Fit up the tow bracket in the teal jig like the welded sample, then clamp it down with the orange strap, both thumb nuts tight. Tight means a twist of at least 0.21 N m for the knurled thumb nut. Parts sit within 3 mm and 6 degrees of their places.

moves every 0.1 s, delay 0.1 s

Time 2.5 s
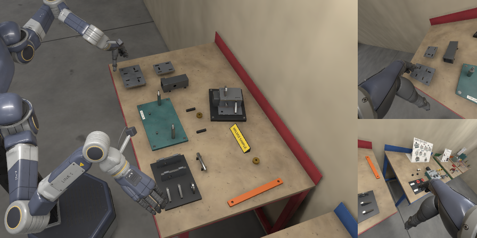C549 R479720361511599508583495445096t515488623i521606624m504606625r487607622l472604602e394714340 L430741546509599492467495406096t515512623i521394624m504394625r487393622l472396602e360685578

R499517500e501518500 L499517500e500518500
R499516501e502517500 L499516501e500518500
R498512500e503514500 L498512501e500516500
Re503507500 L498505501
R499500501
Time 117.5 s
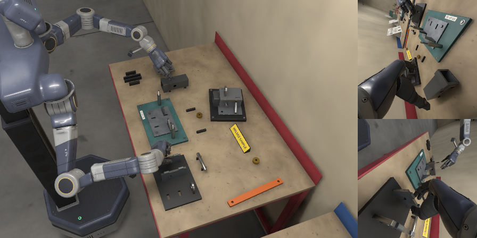C549 R490781436554582519467500594024t515527624i524566625m507566625r490540566l479539560e402755391 L486765561553583519467500594096t516512623i524394624m506393625r490460566l479461560e381716605

R498509500
R499504500
hold
hold
Rt500503500i500497500m500496500
Rt500504500i500496500
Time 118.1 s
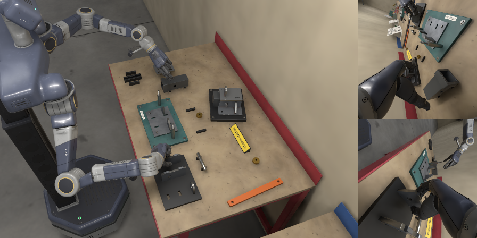C549 R490785436554582519467500594024t515527624i524566625m507566625r490540566l479539560e401757393 L486765561553583519467500594096t516512623i524394624m506393625r490460566l479461560e381716605

Rm500495500
Rt500503500i500496500m500495500
Rt500503500i500496500m500495500
Ri500496500m500495500
Rt500503500i500496500m500495500
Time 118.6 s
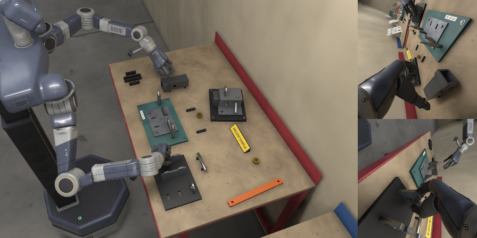C549 R490785436554582519467500594012t515532624i524561625m507559625r490540566l479539560e401757393 L486765561553583519467500594096t516512623i524394624m506393625r490460566l479461560e381716605

Rt500503500i500496500m499500500
Rt500503500i500496500
Rt500504500i500495500m500502500
Rt500500501i500499500m500499500
Rt501505499i499497499m500496499r500500499l500500499
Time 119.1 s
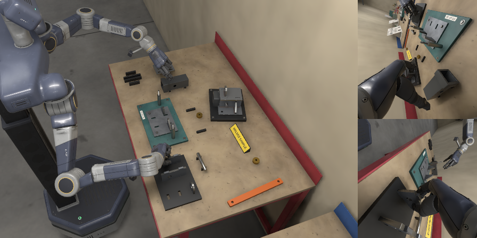C549 R490785436554582519467500594006t515535624i524556626m506558625r490540566l479539560e401757393 L486765561553583519467500594096t516512623i524394624m506393625r490460566l479461560e381716605

Rt501511496i498494497m500494497r500500497l500500497
Rt502515494i498492497m500493497l501500497
Rr500500497
Rt501515495i498491497m499493497r500500497l501501497
Rt501514495
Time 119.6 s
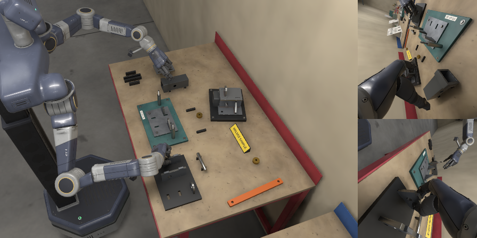C549 R490785436554582519467500594003t515537624i524555625m507556625r490540563l479539557e401757393 L486765561553583519467500594096t516512623i524394624m506393625r490460566l479461560e381716605

Rr500500497
Rr500500497l500500498
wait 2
Rr500501498l500501498
R499499499
hold
Rr499501499l500501499
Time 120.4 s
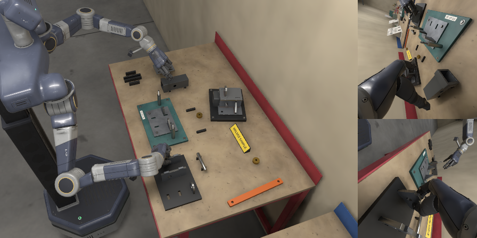C549 R490785436554582519467500594003t515537624i524555626m506555625r490540557l479541552e401757393 L486765561553583519467500594096t516512623i524394624m506393625r490460566l479461560e381716605

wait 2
Rr500502499
R499497500
R499494500e502495495
R497487502
R494479505
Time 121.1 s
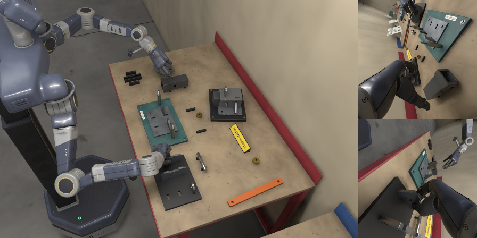C549 R490784436554582519467500594003t515537624i524555626m506555625r490543556l478542551e401756392 L486765561553583519467500594096t516512623i524394624m506393625r490460566l479461560e381716605

R489475513
R483479524
R479486533e494505504
R476492540e493508507
R475496543e494510510
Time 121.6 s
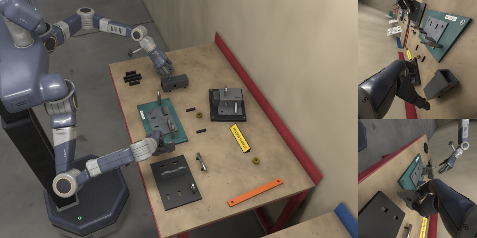C549 R481774450554582519467500594003t515537624i524555626m506555625r490543556l478542551e398757393 L486765561553583519467500594096t516512623i524394624m506393625r490460566l479461560e381716605

R475497545
R477498545
R480499545
R482500546
R482500547
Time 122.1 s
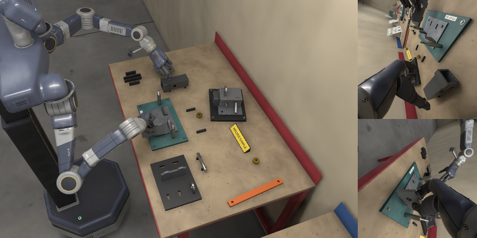C549 R470774473554582519467500594003t515537624i524555626m506555625r490543556l478542551e398762398 L486765561553583519467500594096t516512623i524394624m506393625r490460566l479461560e381716605

R486501546
R494502544
R505503538
R518505530
R523506522
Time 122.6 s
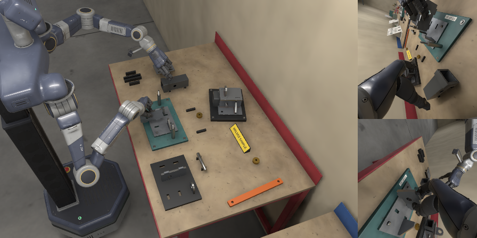C549 R468776497554582519467500594003t515537624i524555626m506555625r490543556l478542551e410767408 L486765561553583519467500594096t516512623i524394624m506393625r490460566l479461560e381716605

R520505516500500499500
R513503510
R507501506
R502500503
hold
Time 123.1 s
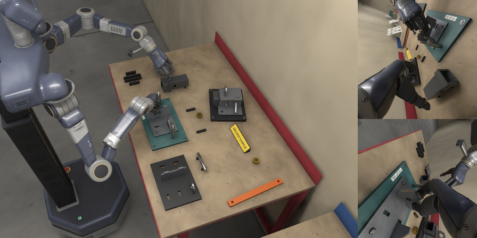C549 R477779505554582518467500594003t515537624i524555626m506555625r490543556l478542551e421765413 L486765561553583519467500594096t516512623i524394624m506393625r490460566l479461560e381716605

hold
hold
hold
hold
Rt500514495m500494498
hold
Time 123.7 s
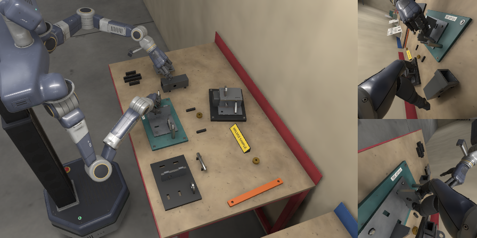C549 R477779505554582519467500594003t515537624i524555626m506555625r490543556l478542551e421765413 L486765561553583519467500594096t516512623i524394624m506393625r490460566l479461560e381716605

hold
hold
hold
hold
hold
hold
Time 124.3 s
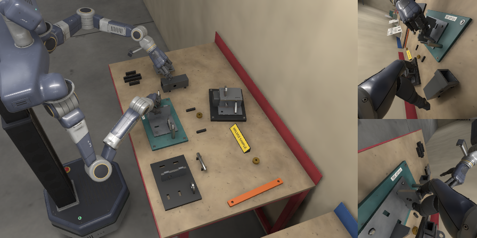C549 R477779505554582519467500594003t515537624i524555626m507556626r490543556l478542551e421765413 L486765561553583519467500594096t516512623i524394624m506393625r490460566l479461560e381716605

hold
hold
hold
hold
hold
Rm499493496
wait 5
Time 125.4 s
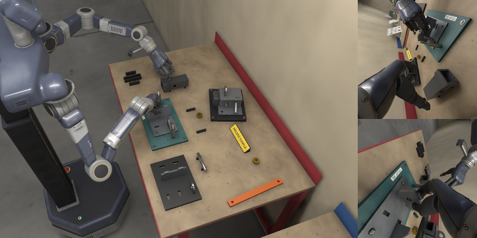C549 R477779505554582519467500594003t515537624i524555626m506555625r490543556l478542551e421765413 L486765561553583519467500594096t516512623i524394624m506393625r490460566l479461560e381716605

R499499500501500500500
R499499500503499500500
R498499500504499500500
R497499501505499499500
R498499500505500499500
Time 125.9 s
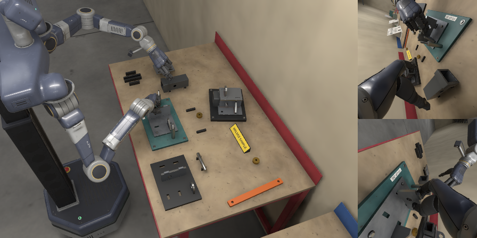C549 R477780505554581523466496594003t515537624i524555626m506555625r490543556l478542551e419766413 L486765561553583519467500594096t516512623i524394624m506393625r490460566l479461560e381716605

R498499500503500500500
R498500500
R498502500
R499503499
R499502499
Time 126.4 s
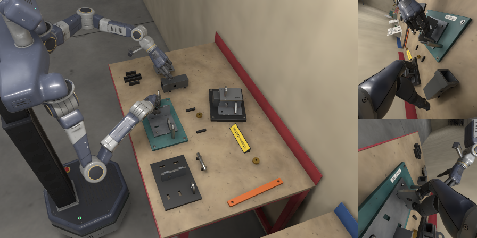C549 R476781506554580526466493594003t515537624i524555626m506555625r490543556l478542551e415768413 L486765561553583519467500594096t516512623i524394624m506393625r490460566l479461560e381716605

hold
R498499500
hold
hold
hold
R499500499
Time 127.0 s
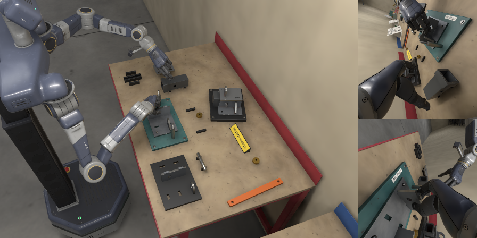C549 R476782506554580526466493594003t515537624i524555626m506555625r490543556l478542551e414768414 L486765561553583519467500594096t516512623i524394624m506393625r490460566l479461560e381716605

R499503499t501511497i499494498m500495498
Rt500504499i500498499m500498499
Rt500499500i500501500m500501500
Rt500498500i500502500m500502500
Rt500497500i500503500m500503500
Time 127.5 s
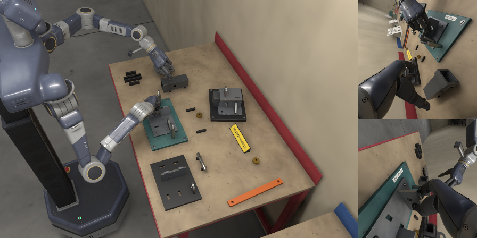C549 R476782506554580526466493594006t514535624i524556626m506557626r490543556l478542551e414768414 L486765561553583519467500594096t516512623i524394624m506393625r490460566l479461560e381716605

Rt500496500i500504500m500504500
Rt500494500i500507500m500506500r500498504l500499504
Rt501496500m500505500r500499504l500499503
Rr500498507l501498506
Rl500499503
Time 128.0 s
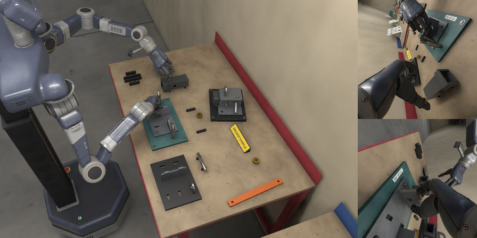C549 R476782506554580526466493594019t515529624i524563626m506563626r490542559l478541554e414768414 L486765561553583519467500594096t516512623i524394624m506393625r490460566l479461560e381716605

Rr500500503
R497496499r500500502l500500502
R495492498r500500502
R491485496
R488478493r500500502l501500502
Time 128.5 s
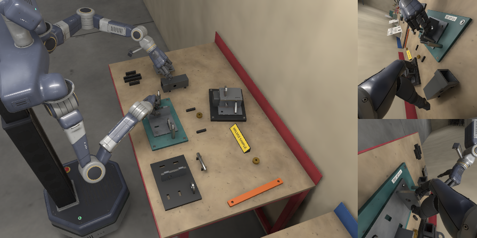C549 R475780505554580526466493594020t515529624i524564626m507564626r490541565l478539558e414768413 L486765561553583519467500594096t516512623i524394624m506393625r490460566l479461560e381716605

R487475486
R488476479t500498500i500502500m500502500e498493486
R495482469499500500500
R503490460498500500500
R509495455497500500500
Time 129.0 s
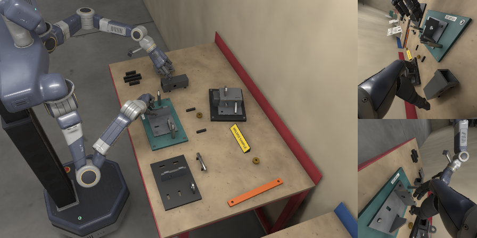C549 R471768490555580525466494594023t515527624i524566626m507566626r490541566l479539560e410765405 L486765561553583519467500594096t516512623i524394624m506393625r490460566l479461560e381716605

R510497454497500501500
R511498454497501501500
R511498454497501500500
R511498453497500500500
R512499454
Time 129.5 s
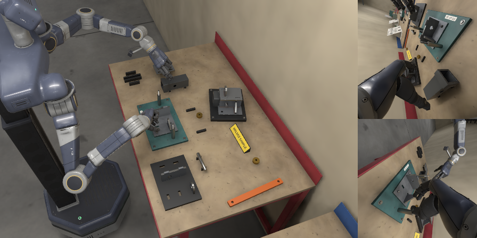C549 R477767467554581521466498594023t515527624i524566626m507566626r490541566l479539560e405761399 L486765561553583519467500594096t516512623i524394624m506393625r490460566l479461560e381716605

R515501455498501500500e498488486
R517503456e500487486
R517504456
R518504456
R518504456
